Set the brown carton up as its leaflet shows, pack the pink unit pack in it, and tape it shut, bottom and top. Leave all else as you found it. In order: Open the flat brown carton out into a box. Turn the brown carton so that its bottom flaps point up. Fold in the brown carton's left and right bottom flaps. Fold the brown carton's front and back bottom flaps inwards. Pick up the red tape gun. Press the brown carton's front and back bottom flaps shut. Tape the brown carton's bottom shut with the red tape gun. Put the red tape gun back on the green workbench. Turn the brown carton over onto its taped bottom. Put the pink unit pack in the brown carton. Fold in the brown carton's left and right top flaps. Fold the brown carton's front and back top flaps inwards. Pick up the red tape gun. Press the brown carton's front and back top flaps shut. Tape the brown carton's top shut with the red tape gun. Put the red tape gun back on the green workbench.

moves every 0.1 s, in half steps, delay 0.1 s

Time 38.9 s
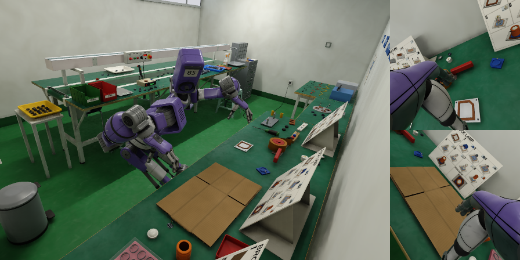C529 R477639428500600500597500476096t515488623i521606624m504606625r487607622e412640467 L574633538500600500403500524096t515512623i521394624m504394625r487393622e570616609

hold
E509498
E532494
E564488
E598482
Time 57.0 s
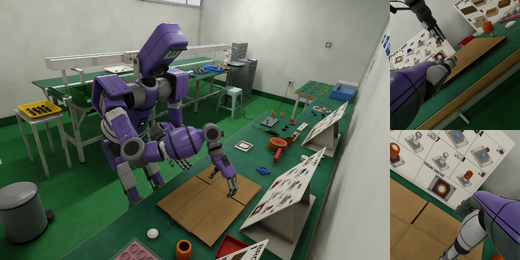C529 R540652417487599510576516437088t515497625i521599626m504601625r488600622e455623421 L486681474525594476434535566030t555397575i527357597m505347602r482355597e483674568

R559572495t500498499i500501499m500499500 L457540533
R544570497i500503499 L462532532e492494531
R531562497i500504499 L471522524e506496516
R517552499 L485512513e509498505
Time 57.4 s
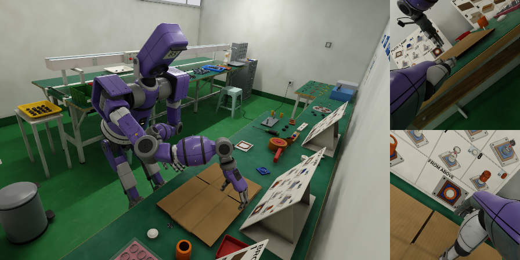C529 R552667416487599510576516437086t515497625i521598625m504599625r488600622e464625429 L477689480525594476433535565030t555397575i527357597m505347602r482355597e479672575

R507546499 L494506505
R502540499
R498536501
R488522510
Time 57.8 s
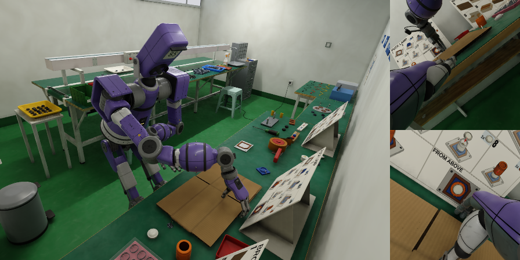C529 R554677415488599510576516436090t515494624i521599625m504599625r488600622e466627432 L475691482525594476433535565030t555397575i527357597m505347602r482355597e480672576

R476508521
R467504526
R466504528e469516482
R466504528
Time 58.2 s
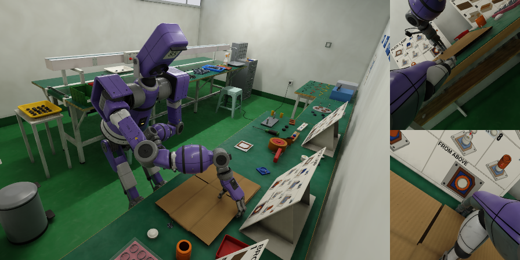C529 R550679419489599509576514436091t515494624i521600625m504601625r488600622e461632431 L475691482525594476433535566030t555397575i527357597m505347602r482355597e480672576

R468504527
R480504517i500498500
R491504508m500498501
Rm500497501 L500500500
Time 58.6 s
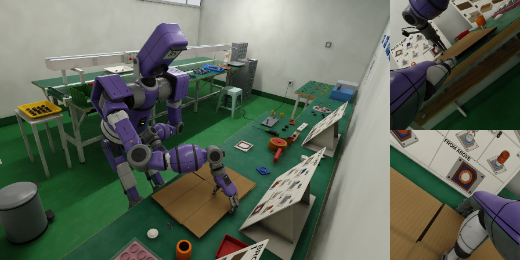C529 R545679424489599509576514436091t515494624i521600625m504601625r488600622e456635428 L475691482525594476433535566030t555397575i527357597m505347602r482355597e480672576

Ri500499501
L501502502
Rm500496501 L519516505500504500500
L535530507500506500500
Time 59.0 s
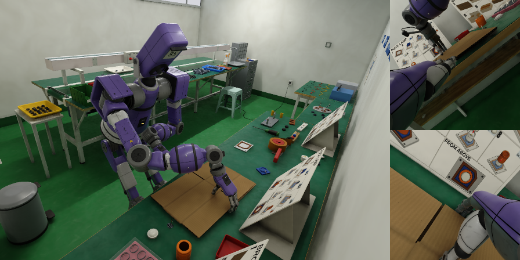C529 R544679424489599509576514436091t515494624i521600626m504601625r488600622e456635428 L475691482525594476433535566030t555397575i527357597m505347602r482355597e480672576

R498504501m500496501 L535532507500506500500
Rm500496501 L525524502
L513514500498502501500m499503503
Lm499503503r500499499
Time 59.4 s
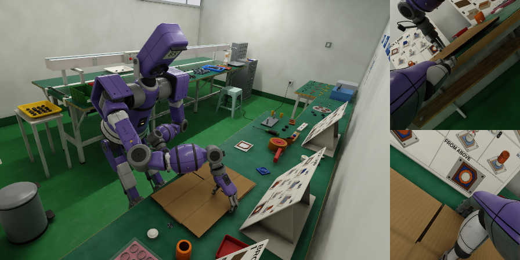C529 R544679424489599509576514436090t515494624i521599626m504600626r488600622e456635428 L482697483524594475436535568031t555397575i527356596m505345601r482354597e487670580

Lm499503502r500499499
Lm498502501
Ri500499500 Lm498502502
Rm501497500 L503500500m498502502
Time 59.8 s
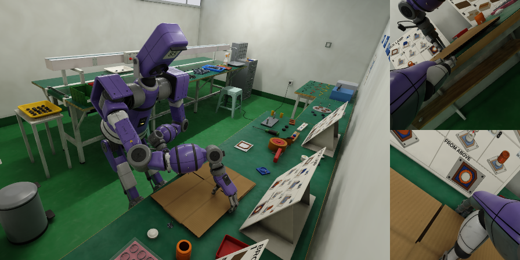C529 R544679424489599509576514436090t515494624i521599626m504599626r488600622e456635428 L482697483524593473436536568031t555397575i527356596m505345599r482353595e488670581

L506496498i499502502m498503504
L507494496i499502503m498502503
Rm500498500 L509494495m499501502
L510496494m500502502
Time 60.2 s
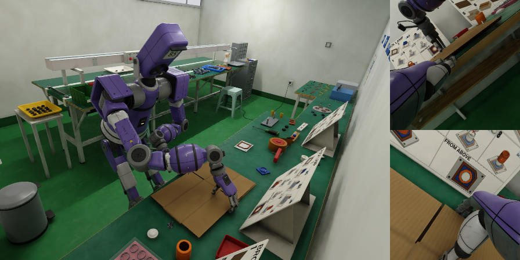C529 R544679424489599509576514436089t515494624i521599626m504598625r488600622e456635428 L483696483524594474436535568030t555397575i527357597m504346601r482353595e488670581

Ri500499499 L509498492m500502502
L509498489i500500499
Rm500498500 L511498488i501499499e511502485
L515498487m501500500
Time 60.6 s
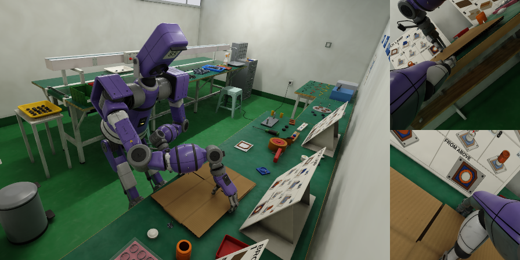C529 R544679424489599509576514436090t515494624i521600624m504599625r488600622e456635428 L484696482524594474436535568028t555397575i526358598m503348603r482353595e489670580

Ri500497501 L517500486
Ri500496502m500497501 L521500482
Ri501494502 L523500478r500502502
Ri501491503m500493501r500496501 L528502474
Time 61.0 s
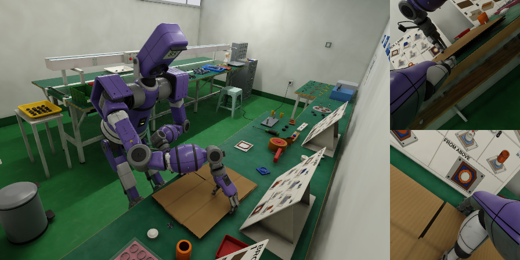C529 R545679423489599509576514436094t515494624i521605623m504603625r487603621e456634428 L487695480525593473436536567028t555397575i527356597m504350605r482353596e490670578

Ri501487504r500493501 L531504471m502497497
Ri501483505m501487501r501490502 L535504468507502505500
Ri501479506m501484502r501486503 L537504466m502494494r501501500
Ri501474507m501480502 L532504473m503493493
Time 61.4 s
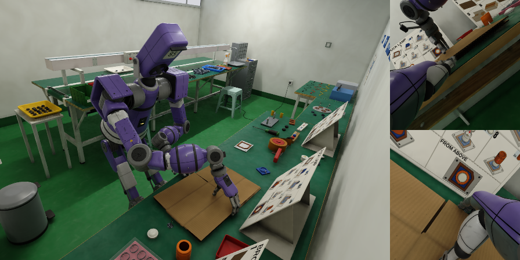C529 R545678421490599508575513435096t515494624i521613621m503610624r486610619e456634428 L490694476527592472436539566027t555397575i527356597m503353608r481356598e491671575

R500502503500500500500i501470507m502477502r502483504 L497502503501500502500m503492493r502499499
Ri501467508m502475502r502481504 L498502501501500502500m504491491r503500500
R497502505i501472504m501480500r502484502 Lm504490489r503501501
Li499503503m503491489r503501501
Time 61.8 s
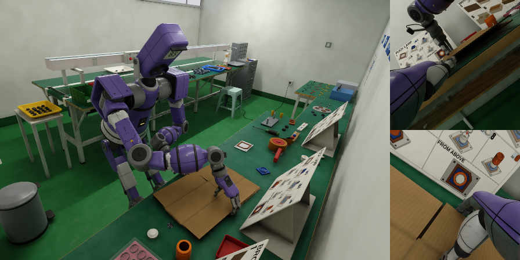C529 R546678420491599507575511435090t515494624i521600625m504597626r488598622e456634428 L490694476531590469435544562027t555397575i527357597m504352608r482355597e489671576

Ri500478502m501488499 Li499500499
R494504515503498503500i500480502m501490500r500493500 Li499502501m503490488r502500501
Rm501492500r500494500 L511500491507504505500i499500499m503489487
Ri500481502m500493500r500495500 Lm502490487
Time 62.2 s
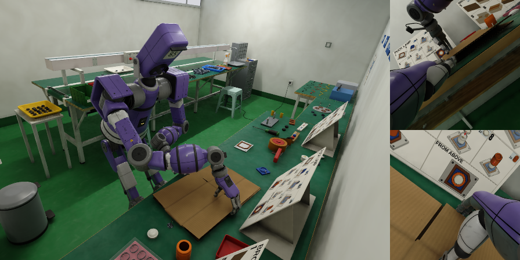C529 R546677419491599507575511435087t515494624i521598626m504594625r488595622e456633427 L490694476531590469435543563028t555397575i527357597m505351607r482354596e489671576

Rm500494500r500496501 Li500499499m502492489r502502503
Rm500495500r500497501
Ri500482502 Lm502495492r502504505
Rm501496500r501498500 L502502496509506508500m502491487r502505506
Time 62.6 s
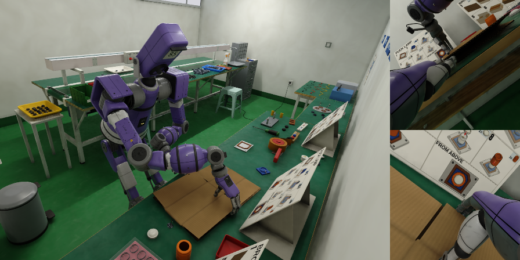C529 R546677419491599507575511435087t515494624i521598625m504595625r487597622e457633427 L490694476531590469435544562030t555397575i527357596m505347602r482351592e489671576

L494504502511506509500m501494492r502505507
R496504514503498503500m501497500r501499500 L490504506512506511500m501491486r502506507
R498502510504500505500m500498500 L490504506511504509500m501493489r502506508
R501498507506502508500i500484502m500499500r500501500 L491502505509502508500m501494490r502507508e505500493
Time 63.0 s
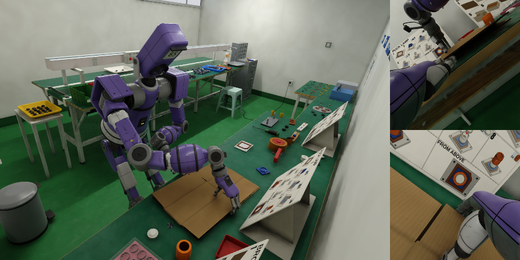C529 R546678420490599508575513435086t515494624i521596626m505595626r488596622e457633428 L488695478528592472435540564030t555397575i527357596m505345601r482351592e488671577

R505494506509502508500i500486502m500501500r499502500 L491502502508502506500m500495491r502507508
R509488505511504509500i500492501m500503500r499503500 L491502502507500505500m500495492r500505505
R511486501510506512500i500502500m500505500r499503499 L490502503504498505500m499496492r499501501
R508488501506504508500i500506500 Lm500497492
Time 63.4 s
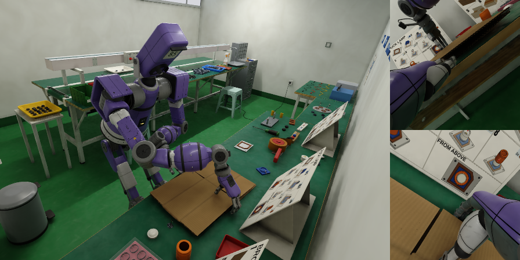C529 R547676421484598515572522434080t515494624i521584628m504596626r487598622e460631429 L486695479526593476433536565032t555397575i527357596m505343597r483357599e488671576

R503494500i500511499 Lm499497493
Ri500511498 L499502498501500502500m499499495r499502502
R499500498500500500500i500509498 L499502498i500501501m500499498
Li500501502m500501500r499502502
